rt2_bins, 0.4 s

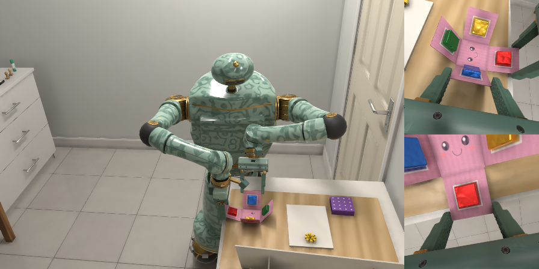R 579 -18 35, 0 6 -100, 100 -7 0, 65. L 508 83 66, 71 -4 -71, -7 -100 -1, 64. Base. Camera 1632 53 1005, -85 -11 -52, -9 99 -5

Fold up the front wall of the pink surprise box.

0 129 145 151 121 129 128 116 128 128 128 128 128 128 115 128 128 128
